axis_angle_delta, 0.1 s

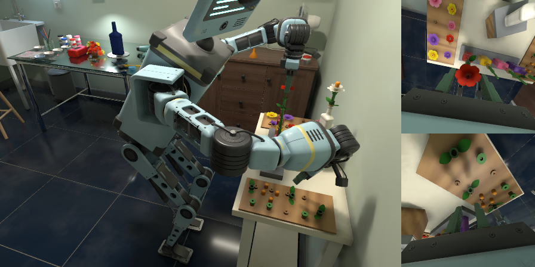R 542 -247 879, -30 24 -92, -59 -81 -2, 29. L 453 118 1040, 0 0 -100, -1 -100 0, 56. Base. Camera 429 -973 1479, -25 80 -55, 95 31 1

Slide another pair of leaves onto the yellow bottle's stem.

right position: 0.2 -0.7 -1.7; rotation: -0.31 0.45 -0.84 9.6
left position: 0.0 0.0 0.0; gripper: 5.2
